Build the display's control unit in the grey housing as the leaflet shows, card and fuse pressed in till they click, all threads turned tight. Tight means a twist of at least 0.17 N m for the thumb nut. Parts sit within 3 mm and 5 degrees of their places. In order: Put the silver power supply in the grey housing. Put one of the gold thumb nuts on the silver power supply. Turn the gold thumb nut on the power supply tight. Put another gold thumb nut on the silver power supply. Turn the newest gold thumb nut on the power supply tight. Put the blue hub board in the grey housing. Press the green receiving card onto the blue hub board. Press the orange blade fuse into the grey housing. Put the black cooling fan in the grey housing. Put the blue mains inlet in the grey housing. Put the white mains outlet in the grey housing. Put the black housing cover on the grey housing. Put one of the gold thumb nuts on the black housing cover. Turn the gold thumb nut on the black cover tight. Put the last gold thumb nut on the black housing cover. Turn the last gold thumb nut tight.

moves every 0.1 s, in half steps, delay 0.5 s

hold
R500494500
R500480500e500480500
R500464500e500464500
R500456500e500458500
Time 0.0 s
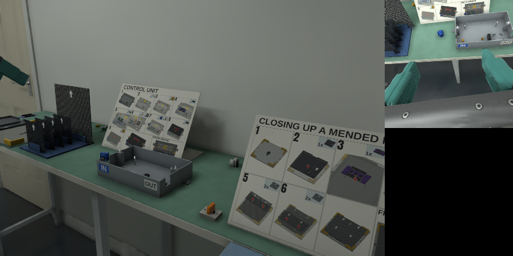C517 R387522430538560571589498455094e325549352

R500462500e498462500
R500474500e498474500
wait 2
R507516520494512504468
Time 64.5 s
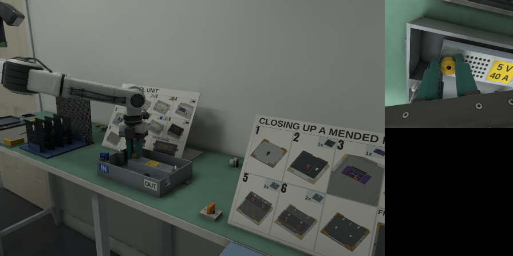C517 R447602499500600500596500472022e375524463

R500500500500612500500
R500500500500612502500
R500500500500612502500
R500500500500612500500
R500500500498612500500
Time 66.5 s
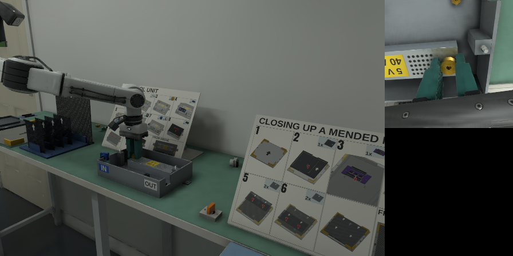C517 R447602499500600500411500545028e375523463

R500500500500392500500
R500500500500388500500
R500498500500388500500
R498500500500388500500
R500498500500390500500
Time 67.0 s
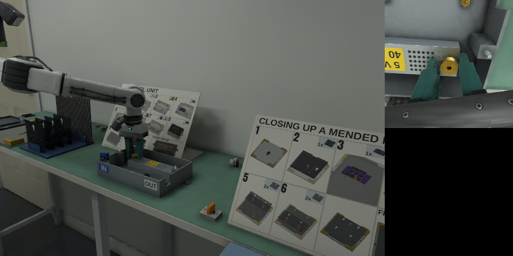C517 R447602499500600500403500523031e375523463

R500500500500390500500
R500500500500388500500
R500500498500388500500
R500498500502388500500
R500498500502388500500
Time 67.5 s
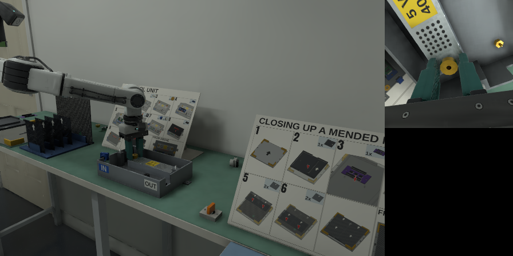C517 R447602499500600500431500427031e375523463

R500500500500388500500
R500500500500388500500
R498500500500390500500
R500498498500390500500
R500498500500388500500
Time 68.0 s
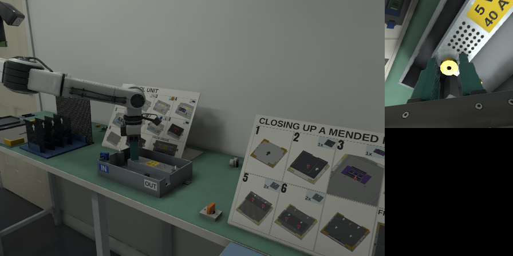C517 R447602499500600500528500404031e375524464

R500500500502388500500
R500500500502388500500
R500498500500388500500
R500498500500388500500
R500500500500396500500
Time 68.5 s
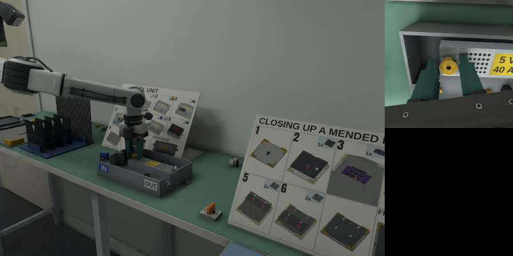C517 R447602499500600500597500476031e375524464

R498500500500436500500
R498498500500478500500
hold
R500500500500500500469
hold
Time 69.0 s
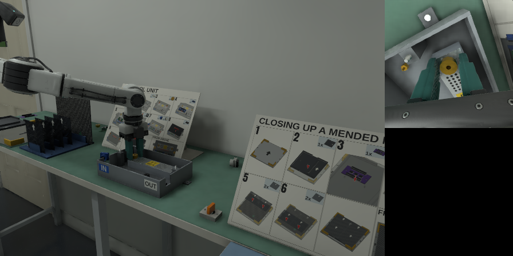C517 R447602499500600500569500572031e375524464

hold
hold
hold
hold
R500498500500508500500
R500498500500546500500
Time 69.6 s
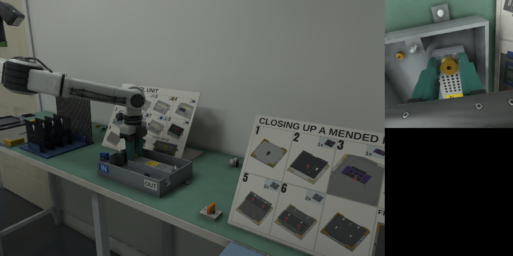C517 R447602499500600500554500584031e375524463

R500498500500588500500
R500498500500608500500
R500498500500612500500
R500498500500612500500
R500498500500612500500
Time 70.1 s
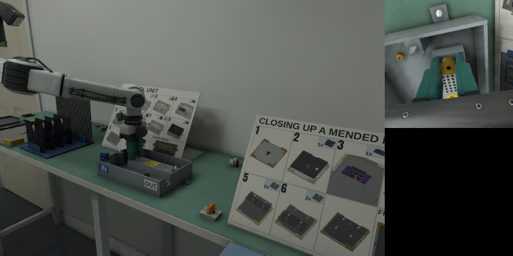C517 R447602499500600500560500580023e375524463

R500500500500610500500
R500500500500610500500
R500500500500612500500e500506500
R500500500500612500500
R500500500500612500500
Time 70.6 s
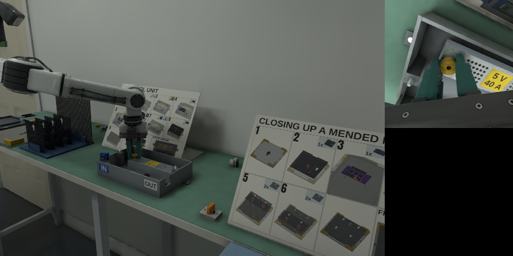C517 R447602499500600500600500492023e375524463

R500500500500612500500
R500500500500612500500
R500500500500612500500
R500500500500612500500
R500500500500612500500
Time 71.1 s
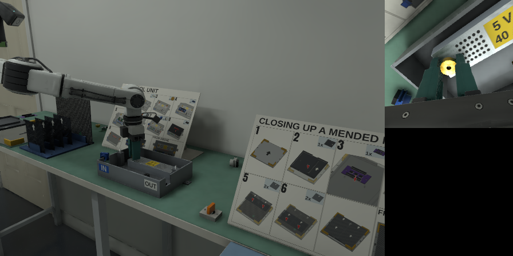C517 R447602499500600500544500410023e375524463

R500500500500612500500
R500500500500612500500
R500500500500610500500
R500500500500610500500
R500500500500612500500
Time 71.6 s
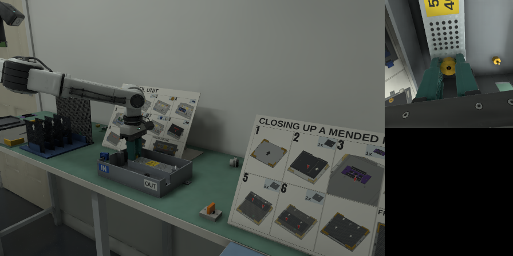C517 R447602499500600500444500417023e375523463

R500500500500604500500
R500500500500566500500
R500500500500524500510
R500500500500504500508
hold
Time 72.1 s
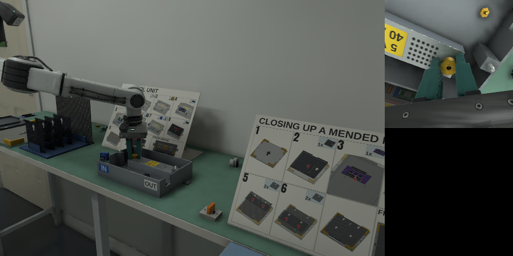C517 R447602499500600500400500507023e375523463

hold
hold
hold
hold
hold
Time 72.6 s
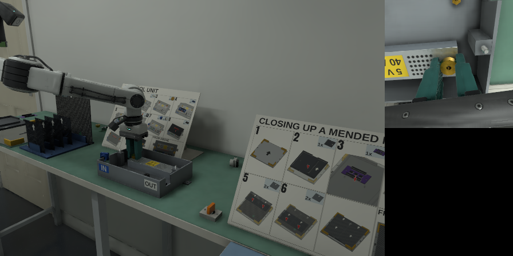C517 R447602499500600500411500546023e375523463

R500498500500456500500
R500496498500412500500
R498496498500396500500
R498498500500396500500
R500500500500396500500
R500500500500396500500
R500498500500396500500
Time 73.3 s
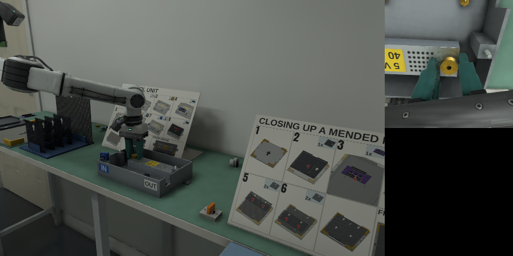C517 R447602499500600500403500524031e375523463

R500498500500396500500
R500500500500396500500
R500500500500396500500
R500500502500396500500
R498498500500394500500
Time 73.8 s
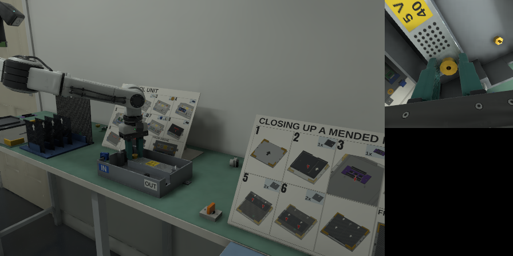C517 R447602498500600500425500433031e375523463

R498498500500394500500
R500498500502396500500
R500500500502396500500
R500500500500404500500
R500500500500440500500
